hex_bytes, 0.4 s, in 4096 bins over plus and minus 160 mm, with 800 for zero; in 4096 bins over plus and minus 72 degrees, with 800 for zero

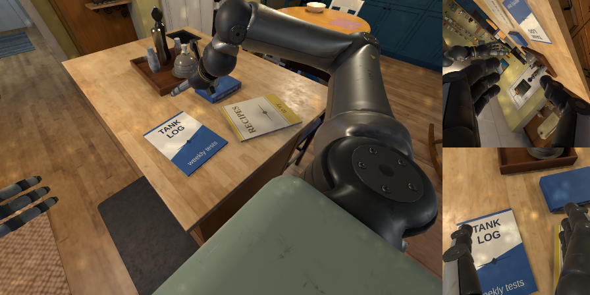R -93 345 556, -39 68 63, 84 -3 55, 126, tips 0 -75 145, 23 74 147, 0 74 147, -23 74 147. L -348 315 142, 47 31 83, -77 60 22, 58, tips 0 44 145, 23 -32 147, 0 -32 147, -23 -32 147. Camera 541, 0 78 63, 100 0 0

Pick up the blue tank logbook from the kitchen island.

7D0626C3D7527768600008008008008008008008008008008008008007F78138017F380AD13A8F8007C37F68008437F48008437F48008437F4
